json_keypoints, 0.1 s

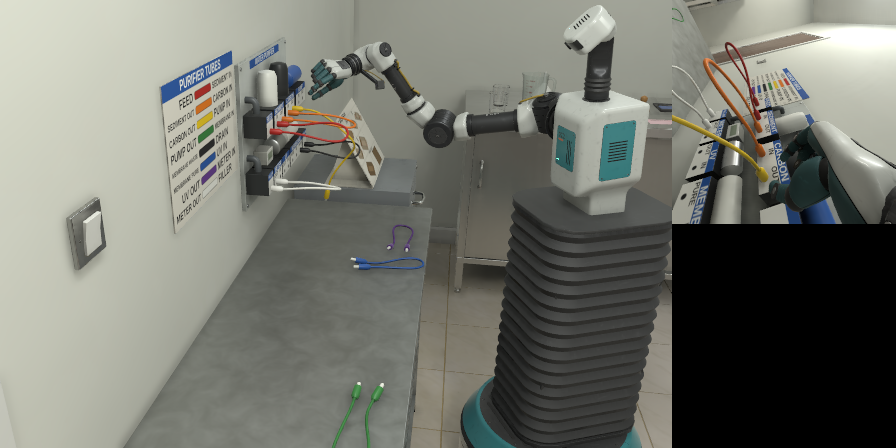R 686 -400 1225, 78 1 -63, 40 77 50, 17, tips 15 25 124, 15 69 125, 7 44 72, -10 40 63, -21 39 58. Base. Camera 1102 1525 1668, -22 -89 -40, -97 24 0
{"arm": {"points": [593.4, -401.5, 1300.5, 679.1, -414.4, 1215.5, 693.8, -386.0, 1234.1], "thumb": [15.0, 24.8, 124.4], "index": [15.1, 69.3, 125.4], "middle": [6.6, 44.1, 71.9], "ring": [-10.1, 40.4, 63.3], "little": [-21.3, 39.3, 58.4]}, "base": [0.0, 0.0, 0.000]}

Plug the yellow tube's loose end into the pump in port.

{"arm": {"points": [581.9, -396.3, 1305.9, 667.3, -408.7, 1220.6, 682.0, -380.3, 1239.1], "thumb": [14.9, 24.9, 124.4], "index": [14.8, 69.0, 125.4], "middle": [6.6, 44.1, 73.9], "ring": [-10.1, 40.5, 64.4], "little": [-21.4, 39.6, 59.5]}, "base": [-0.2, 0.1, 0.000]}
